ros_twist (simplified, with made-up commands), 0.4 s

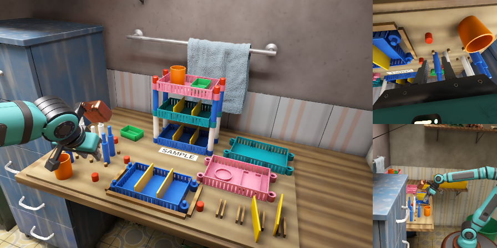R 477 47 103, 49 22 -84, -41 91 0, 33. Camera 111 -514 563, 75 46 -48, 55 -84 5

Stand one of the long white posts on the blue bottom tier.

twist: {linear: {x: 0.061, y: 0.056, z: 0.134}, angular: {x: -0.25, y: 0.54, z: 0.00}}
gripper: {position: 0.033}
